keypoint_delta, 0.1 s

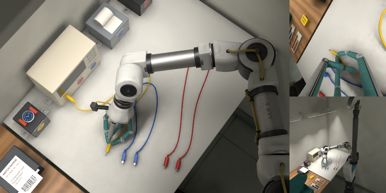R -115 1412 259, -24 87 -44, 42 50 76, 33, tips 0 54 154, 7 1 198, -7 2 198. Base. Camera 2263, 0 96 28, 100 0 0

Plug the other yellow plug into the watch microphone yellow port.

R500493500498498497502502504t500499500i484501495m515498495 B500500500
